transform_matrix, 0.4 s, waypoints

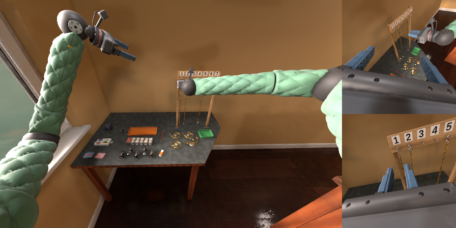R 946 -13 561, 97 11 -19, 12 -99 0, 26. L 773 274 761, 64 -62 -45, -77 -55 -34, 110. Camera 155 11 819, 83 7 -55, 9 -100 0
right matrix: 0.191 0.116 0.975 0.946 0.020 -0.993 0.114 -0.013 0.981 -0.003 -0.192 0.561; gripper: 0.026
left matrix: 0.034 -0.766 0.641 0.773 -0.558 -0.547 -0.624 0.274 0.829 -0.337 -0.446 0.761; gripper: 0.110

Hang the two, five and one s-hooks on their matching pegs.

right matrix: 0.195 0.110 0.975 0.944 0.019 -0.994 0.108 -0.015 0.981 -0.003 -0.196 0.561
left matrix: 0.032 -0.766 0.642 0.770 -0.559 -0.547 -0.623 0.274 0.828 -0.339 -0.446 0.761
